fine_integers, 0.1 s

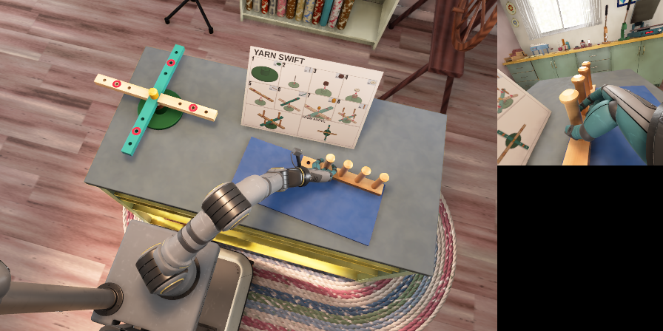R 523 -364 78, 80 -20 -57, -25 -97 0, 18, tips 13 18 105, 13 60 105, 5 37 62. Base. Camera 44 -230 1184, 34 10 -94, 27 -96 0
52302,-36380,7794,26638,-3370,13946,1771,1275,1811,10450,1284,6031,10530,514,3654,6223,0,0,0

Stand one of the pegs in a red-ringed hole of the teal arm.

52293,-36395,7797,26637,-3371,13948,1176,1276,2253,10450,1284,5542,10529,512,3659,6239,15,16,-4
